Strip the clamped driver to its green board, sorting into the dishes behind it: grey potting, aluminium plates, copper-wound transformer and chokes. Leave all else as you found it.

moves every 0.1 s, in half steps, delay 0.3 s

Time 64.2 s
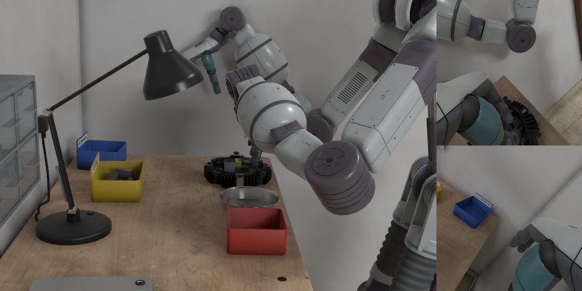C516 R485594750501600500400501500119t521486652i530630654m506630655e584621736 L530625667500600500479500402007t521462654i523422655m509446593e562599542

L500506500
L500514500
L500520500
L500520500
L499516498
L499512498
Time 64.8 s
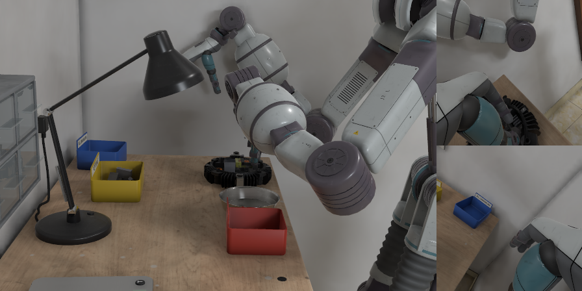C516 R485594750501600500400501500119t521486652i530630654m506630655e584621736 L530626667500600500479500402007t521462654i523422655m509446593e563599542

hold
Lt500501500
L498506501t500496500i501505500
Lt500494500i501507500
L498506501500500500500i501507500
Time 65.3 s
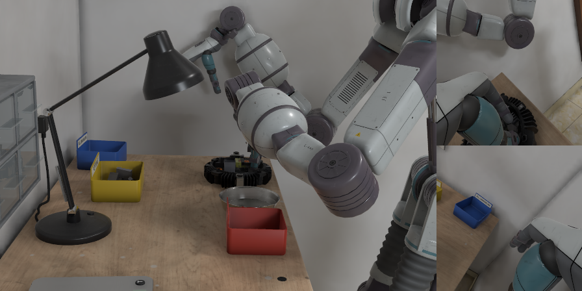C516 R485594750501600500400501500119t521486652i530630654m506630655e584621736 L530629667500600500479500402007t521461654i523422655m509446593e564600542

Lt500493499i500502499
Lt500492499i500502499
Lt501491497i502511497m500500499
Lt501484494i503519494m500500496
L500502500t502478492i504525491
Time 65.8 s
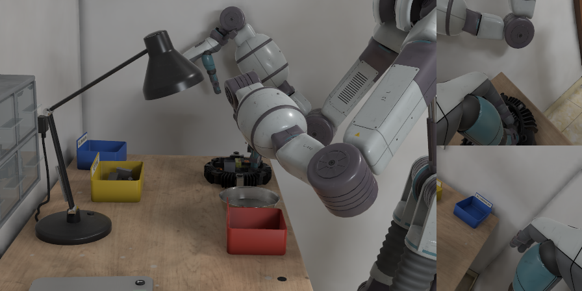C516 R485595750501600500400501500119t521486652i530630654m506630655e584621736 L530630667500600500479500402001t521458654i524427656m509446593e564600542

L500500500m500500496
L500498500m500500496
L500496500m500500496
L500494500m500500496
L500492500
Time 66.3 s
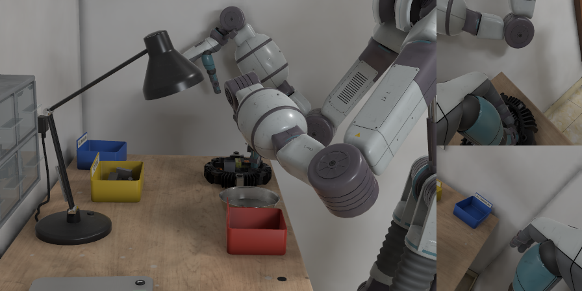C516 R485594750501600500400501500119t521486652i530630654m506630655e584621736 L530630667500600500479500402000t521457653i524428655m509446588e564600542

L500490500m500500496
L500486500
L500484500m500500496
L502488499
L502490499t504478492m500499498
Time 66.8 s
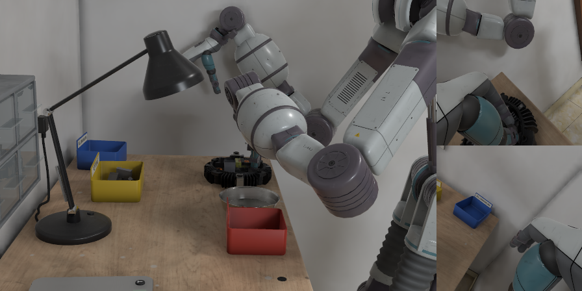C516 R485594750501600500400501500119t521486652i530630654m506630655e584621736 L530629667500600500479500402000t521457653i524428655m509445582e563600542

L500490500
hold
hold
L501476502t505479493i504521492
L497454499500498500500t504481494i503519493
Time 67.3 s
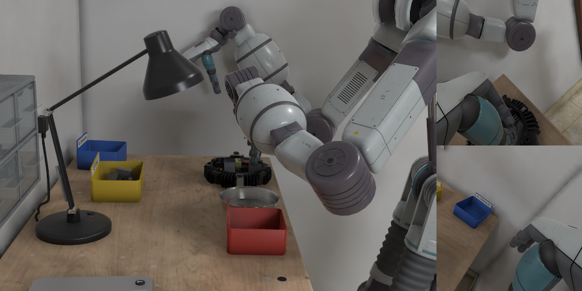C516 R485594750501600500400501500119t521486652i530630654m506630655e584621736 L530626667500600500479500402000t520456653i524429655m509445579e562599542

L476444491500488500500t504483495i503518494
L454452481500478500500t504484495i502517494
L446468477500470500500t504485496i502516495
L451486478500466500500i502515495
L458494480500464500500t504486496
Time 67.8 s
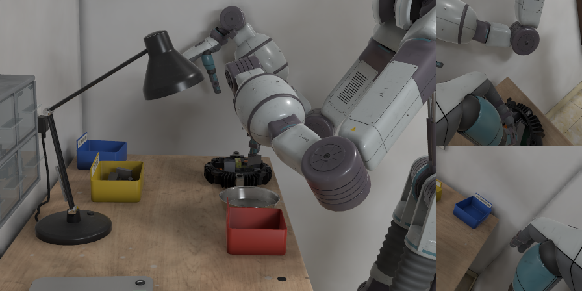C516 R485594750501600500400501500119t521486652i530630654m506630655e584621736 L527616666500600500485500401000t520457653i524428655m509445579e559595541

L458496482500462500500i502514495
L459496484500462500500
L459500484501464502500t504486496
L458500482501464502500
L458500480498464501500
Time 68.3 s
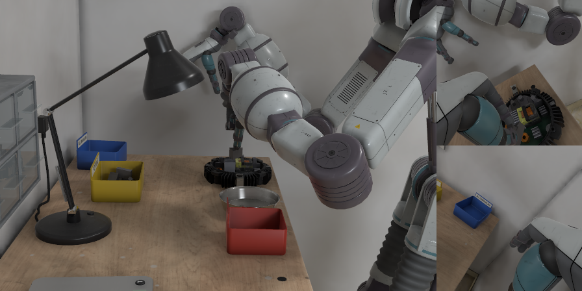C516 R485594750501600500400501500119t521486652i530630654m506630655e584621736 L515613660501600500515500401000t520457654i524428656m509445579e561594538

L458500482498464501500
L459500484501464502500
L458500482501464502500
L458500482499462503500
L458502482498462501500
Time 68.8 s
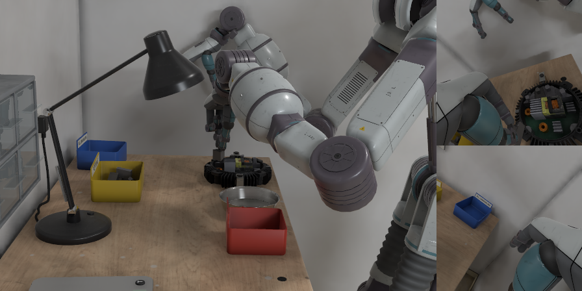C516 R485594750501600500400501500119t521486652i530630654m506630655e584621736 L503613655501600500550500413000t521457654i524428655m509445579e563596537

L459500484500464500500
L457500484501464502500t504486496i502513496
L459500484499464503500
L458500482498464501500
L458500482498464501500
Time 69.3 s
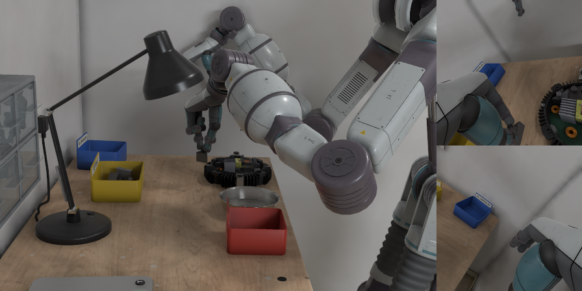C516 R485594750501600500400501500119t521486652i530630654m506630655e584621736 L491613650501600501577500436000t521457654i524428655m509445579e563598540

L459500484498464501500
L459500484498464501500
L457498484498464501500
L457500484498464501500
L458500482498462501500
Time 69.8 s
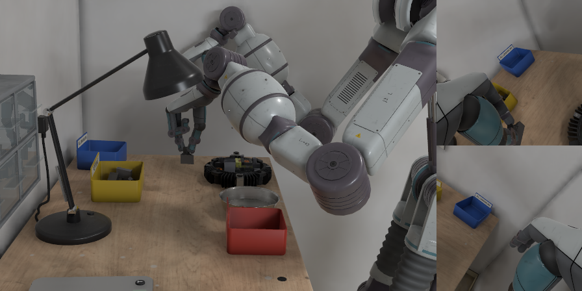C516 R485594750501600500400501500119t521486652i530630654m506630655e584621736 L480613646501600500594500465000t521457654i524428656m509445579e561601547

L459502484498462501500
L459500484499464503500
L459500484498464501500
L459500484498464501500
L457500484498464501500
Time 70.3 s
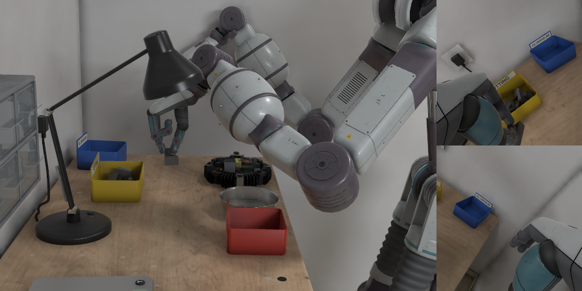C516 R485594750501600500400501500119t521486652i530630654m506630655e584621736 L470613641501600501600499496000t521457654i524428656m509445579e558602553

L457502484498464501500
L457500482498464501500
L451502480498464501500e472488536
L446504477498466501500e471484533
L448508481498476501500
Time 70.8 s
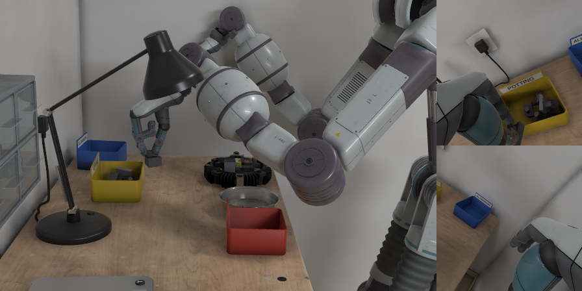C516 R485594750501600500400501500119t521486652i530630654m506630655e584621736 L457613636500600501594499533000t521457654i524428656m509445579e551603565

L457512482498486501500
L474508490
hold
hold
hold
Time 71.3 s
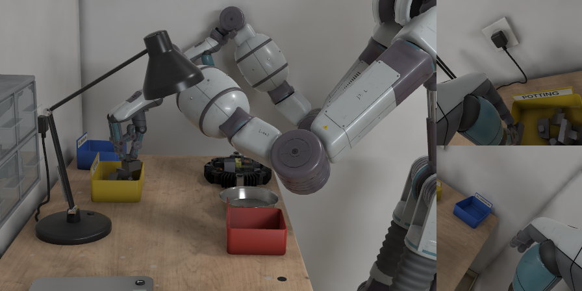C516 R485595750501600500400501500119t521486652i530630654m506630655e584621736 L444615631501600500584500554000t521457654i524428656m509445579e546600571

L501520502
L501544504
L501566504
L500572500
L500560500e518516496
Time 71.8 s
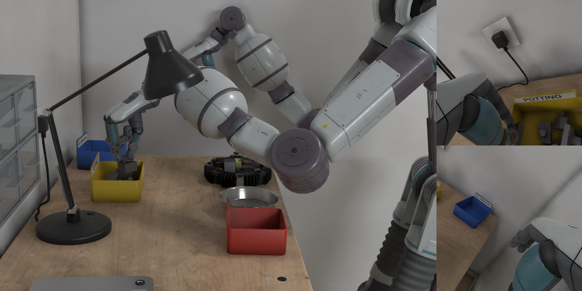C516 R485594750501600500400501500119t521486652i530630654m506630655e584621736 L444618631500600500584500554000t521457654i524428656m509445579e548601572

L500540500t504490497i502510497e509508495
L499518498t501497499i500503499
L502510499t500501500i500499500
hold
Li500499500
